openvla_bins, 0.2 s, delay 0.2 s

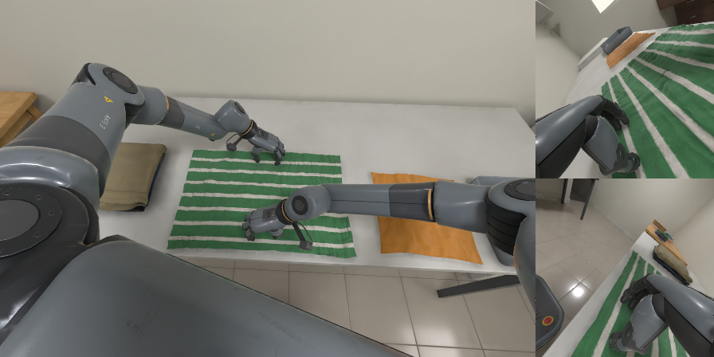R -11 168 690, 0 54 84, -100 -4 3, 52, tips 17 12 124, 27 80 124, 6 80 124, -16 81 121. L -2 -67 841, 1 53 85, -100 -3 3, 51, tips 17 -13 124, 27 -81 124, 6 -81 125, -16 -81 121. Base. Head 21 57. Camera 1488, 0 -54 -84

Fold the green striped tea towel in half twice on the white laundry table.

128 128 128 128 128 128 140 128 128 128 128 129 128 128 129 128 128 128 128 127 129 129 128 128 128 138 128 128 128 128 128 128 128 128 128 128 128 128 128 128 128 128 128
